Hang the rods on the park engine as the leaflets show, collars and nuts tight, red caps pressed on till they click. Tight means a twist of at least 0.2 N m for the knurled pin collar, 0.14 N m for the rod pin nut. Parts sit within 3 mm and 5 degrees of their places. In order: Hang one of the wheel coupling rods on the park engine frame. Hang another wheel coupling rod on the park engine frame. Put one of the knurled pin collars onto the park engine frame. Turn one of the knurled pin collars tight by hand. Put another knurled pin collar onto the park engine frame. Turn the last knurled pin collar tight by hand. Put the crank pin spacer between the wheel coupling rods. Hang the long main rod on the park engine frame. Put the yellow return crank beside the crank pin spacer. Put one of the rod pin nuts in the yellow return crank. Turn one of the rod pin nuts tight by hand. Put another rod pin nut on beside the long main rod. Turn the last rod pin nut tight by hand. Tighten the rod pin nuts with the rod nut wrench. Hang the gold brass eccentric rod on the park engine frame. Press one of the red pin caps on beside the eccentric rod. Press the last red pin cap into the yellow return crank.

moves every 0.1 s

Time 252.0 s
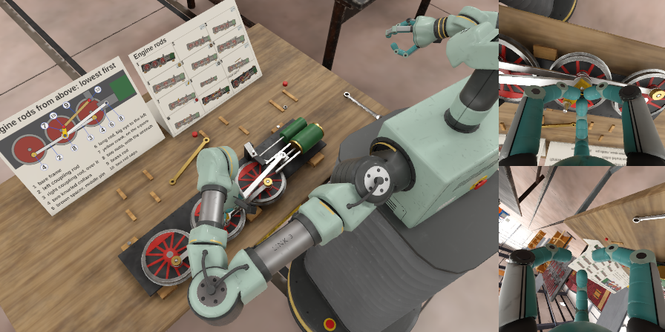C557 R614714512431558544456516411034t500475633i522513633m479512633e722676466 L482740367500600500493500400008t500512632i510495632m490494632e485684297

L501506499
L501504499
L501502499
hold
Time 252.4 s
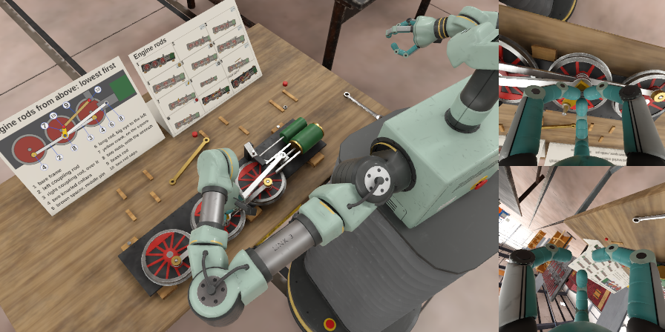C557 R614714512431558544457516411034t500475633i522513633m479512633e722676466 L482742367500600500493500400008t500512632i510495632m490494632e485684297

L500499499
hold
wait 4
L501500499501511501500i493503496m506505495
L501500499502525501500
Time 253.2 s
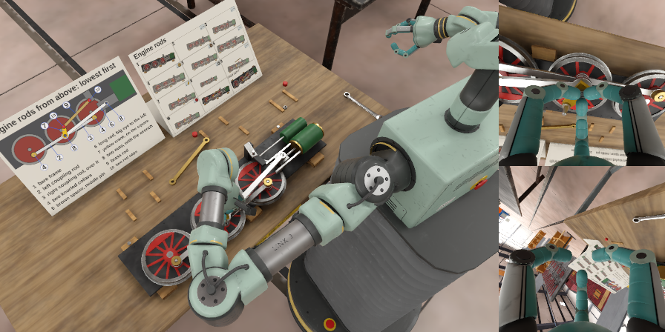C557 R614714512431558544456516411034t500475633i522513633m479512633e722676466 L482741367500600500490500400008t500512632i510494632m490494632e485684297

L502500499502543501500
L502500499502558502500e503498496
L502500499502567503500
L502500499503571503500
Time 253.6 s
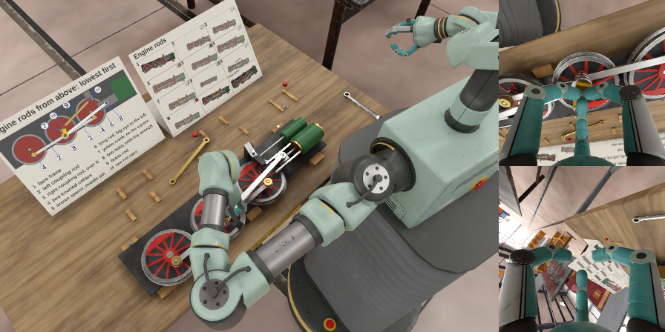C557 R614714512431558544457516411034t500475633i522513633m479512633e722676466 L482742367498600503439501421008t500512632i510495632m490494632e487683295

L502500498502572504500e505496494
L502500498502573504500
L502500498501573505500e504497495
L502500498501572506500
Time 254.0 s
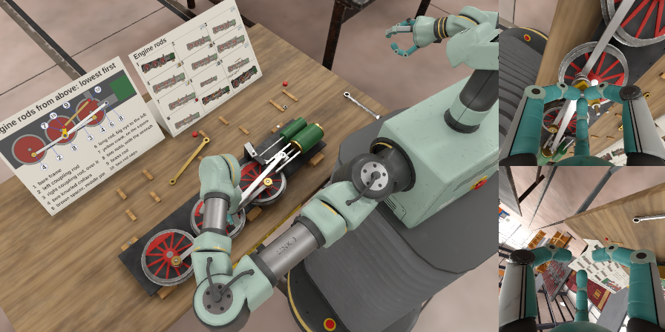C557 R614714512431558544456516411034t500475633i522513633m479512633e722676466 L482742367498600507401499490008t500512633i510495632m490494632e488682293

L501500499500572506500
L501500499499572506500e500493499
L501500499498573506500
L501500499498573506500
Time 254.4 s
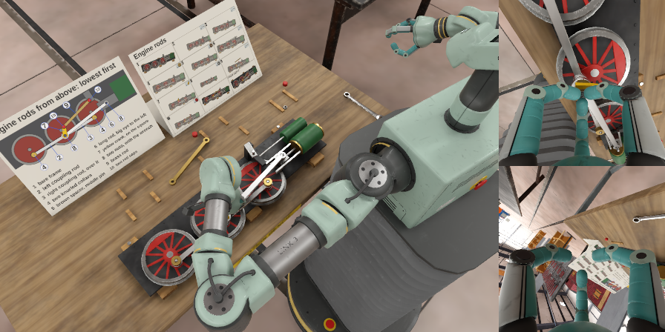C557 R614714512431558544456516411034t500475633i522513633m479512633e722676466 L482742367497600508418493557008t500512633i510495632m490495632e489680292

L501500499498572506500e499495501
L501500499498572506500
L501500499498572506500
L501500499498572506500
